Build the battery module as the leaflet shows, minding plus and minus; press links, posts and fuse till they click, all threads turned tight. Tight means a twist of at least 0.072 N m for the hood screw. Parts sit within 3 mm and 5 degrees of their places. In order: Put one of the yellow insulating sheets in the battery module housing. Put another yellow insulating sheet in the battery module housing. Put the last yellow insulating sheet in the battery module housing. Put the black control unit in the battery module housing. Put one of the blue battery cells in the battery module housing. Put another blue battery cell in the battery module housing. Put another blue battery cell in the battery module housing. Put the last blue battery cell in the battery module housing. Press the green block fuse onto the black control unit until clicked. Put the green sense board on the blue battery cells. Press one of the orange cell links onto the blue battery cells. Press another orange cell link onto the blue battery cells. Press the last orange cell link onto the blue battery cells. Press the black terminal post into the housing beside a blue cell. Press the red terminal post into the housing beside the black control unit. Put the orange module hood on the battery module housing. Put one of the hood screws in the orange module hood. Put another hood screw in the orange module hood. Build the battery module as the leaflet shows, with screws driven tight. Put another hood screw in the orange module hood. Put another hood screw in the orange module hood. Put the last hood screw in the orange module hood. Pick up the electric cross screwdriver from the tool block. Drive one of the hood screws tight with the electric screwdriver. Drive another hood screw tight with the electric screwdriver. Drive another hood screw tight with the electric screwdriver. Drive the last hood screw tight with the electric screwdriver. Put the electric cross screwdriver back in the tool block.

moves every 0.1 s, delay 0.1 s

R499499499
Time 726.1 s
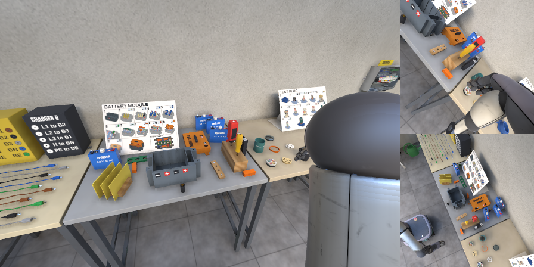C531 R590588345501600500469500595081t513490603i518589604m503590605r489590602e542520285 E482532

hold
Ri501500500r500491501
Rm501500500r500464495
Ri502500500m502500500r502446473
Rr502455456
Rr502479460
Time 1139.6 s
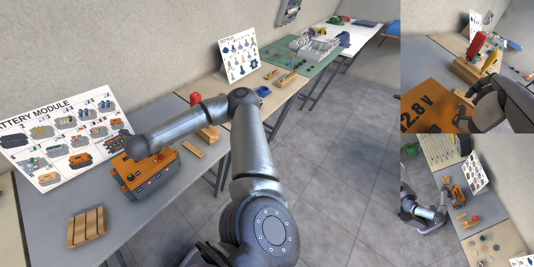C548 R466622348477593530568494573009t515524590i515555592m505536562r492534555e531564335 E452549

R504498504489470508500
R504498504489468511500
R503498504490467513500
R503498503491467515500
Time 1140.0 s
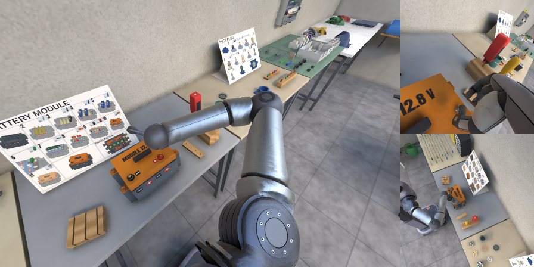C548 R467621349463592507540509591009t515524590i515555592m505536562r492534555e547567332 E452549

R502499504492468517500
R502499504493469519500
R502499504494470521500
R502499504495471523500
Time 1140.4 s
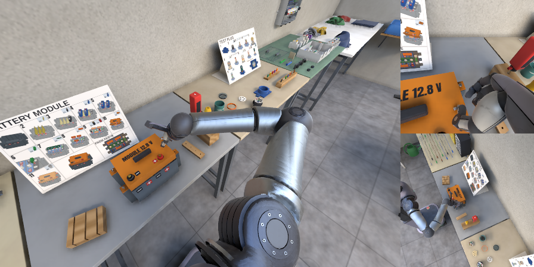C548 R467621350449584481501523597009t515524590i515555592m505536562r492534555e564573324 E452549

R503499504496473525500
R503499504498476526500
R502499505499479526500
R501500505499482525500
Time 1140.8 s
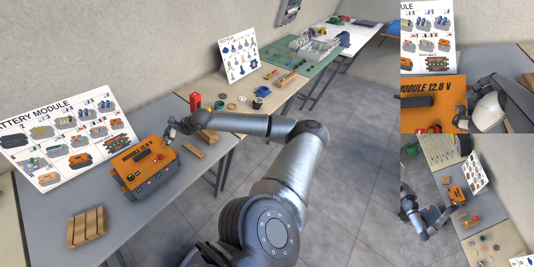C548 R468621350438566457464524590009t515524590i515555592m505536562r492534555e572577318 E452549

R501500505499484524500
R500501503500486524500
R499503501500487524500
R497506500501491520500
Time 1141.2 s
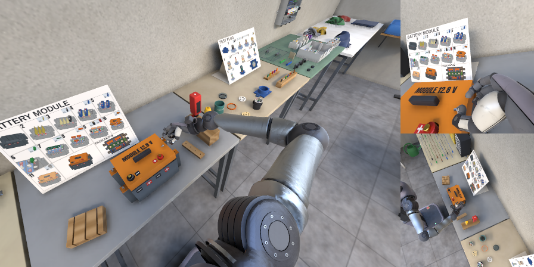C548 R469621351432547443441512580009t515524590i515555592m505536562r492534555e572579318 E452549

R496509499501495514500
R496509498
R497506497
hold
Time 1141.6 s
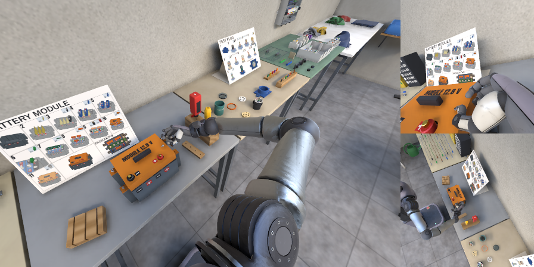C548 R468623351430535438434501575009t515524590i515555592m505536562r492534555e567577322 E452549

hold
hold
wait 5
R499500498
R498500495
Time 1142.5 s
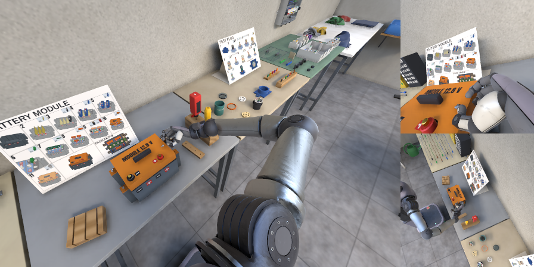C548 R467624351430534438434500575009t515524590i515555592m505536562r492534555e567577322 E452549

R497501494500501500500
R496501494
R496501495
R496502496
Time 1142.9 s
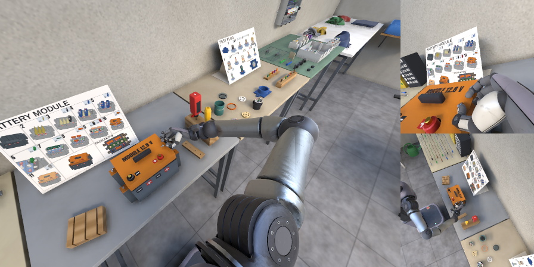C548 R466625349429534438434500575009t515524590i515555592m505536562r492534555e567577322 E452549

hold
R498501498
R499501498
hold
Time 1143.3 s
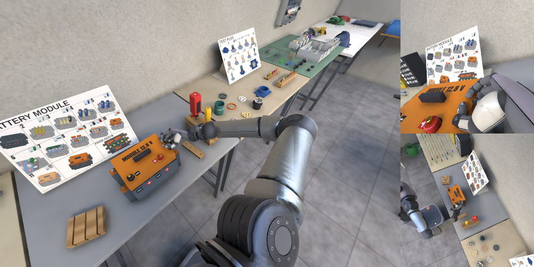C548 R466625349429534438434500575009t515524590i515555592m505536562r492534555e566576323 E452549

R499501499
R499501499
hold
R500501499
